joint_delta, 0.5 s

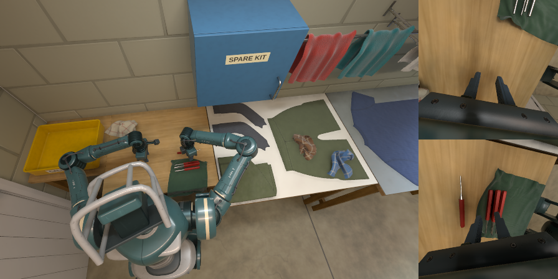R joints 113 38 -117 111 -70 75 -50, 397 -148 79, -11 2 -99, -90 -42 10, 27. L joints 86 32 -81 110 89 -99 -12, 405 93 94, 0 2 -100, -100 -1 0, 34. Torso joints 322. Base. Camera -56 -201 1080, 49 -6 -87, -9 -100 2

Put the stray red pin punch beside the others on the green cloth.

R476417479398468446658500 L499500499500499501500500 T501
